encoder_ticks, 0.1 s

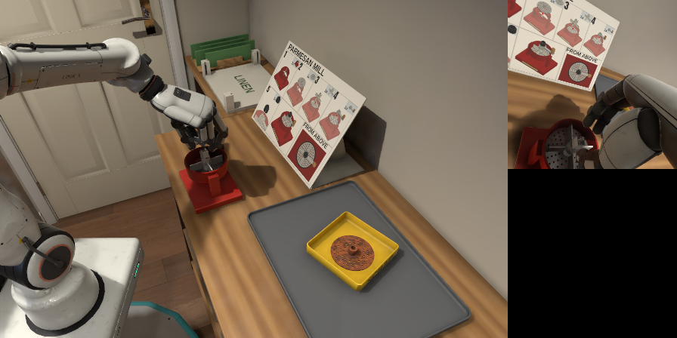R joints -67 -13 124 -62 67 71, 349 362 173, 5 5 -100, 100 -1 5, 35, tips 21 38 177, 33 95 178, 9 94 178, -14 57 93, -31 56 83. Torso joints 395. Camera 528 -448 786, -4 75 -66, 100 2 -4
1291,1906,3458,1347,2808,2852,35,21,38,177,33,95,178,9,94,178,-14,57,93,-31,56,83,395

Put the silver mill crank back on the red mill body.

1277,1912,3405,1373,2831,2790,35,21,38,177,34,95,178,9,94,178,-14,57,93,-30,56,84,395
